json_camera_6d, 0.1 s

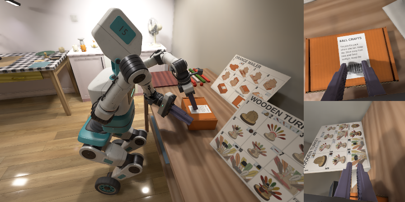R 183 97 710, 75 54 -39, -30 80 53, 12. L 243 26 836, 43 75 51, 2 55 -83, 36. Base. Camera 585, 0 -83 -56
{"right": {"position": [0.183, 0.097, 0.710], "rotation": [-0.592, 0.275, -0.757, -0.303, 0.795, 0.526], "gripper": 0.012}, "left": {"position": [0.243, 0.026, 0.836], "rotation": [0.905, -0.365, -0.220, 0.021, 0.553, -0.833], "gripper": 0.036}, "base": [0.000, 0.000, 0.000]}

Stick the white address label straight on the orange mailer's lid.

{"right": {"position": [0.184, 0.081, 0.698], "rotation": [-0.592, 0.276, -0.757, -0.303, 0.795, 0.526], "gripper": 0.052}, "left": {"position": [0.241, 0.011, 0.827], "rotation": [0.905, -0.365, -0.220, 0.021, 0.554, -0.833], "gripper": 0.071}, "base": [0.000, 0.000, 0.000]}
